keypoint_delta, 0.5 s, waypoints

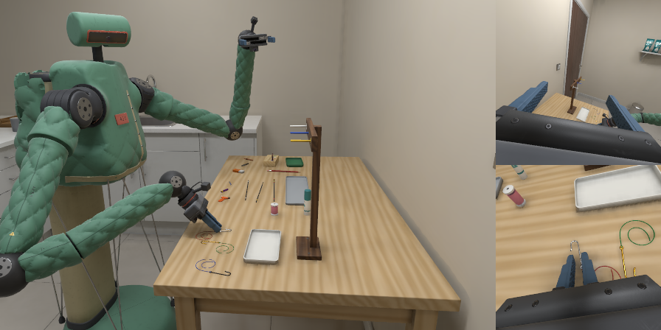R -112 547 1117, 67 74 -2, -2 0 -100, 13. L 47 -62 1574, 23 7 -97, -97 8 -23, 110. Camera 562, 0 28 96, 100 2 0

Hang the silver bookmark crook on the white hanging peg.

R500485498499501485500501512 L500500499501500501501500501
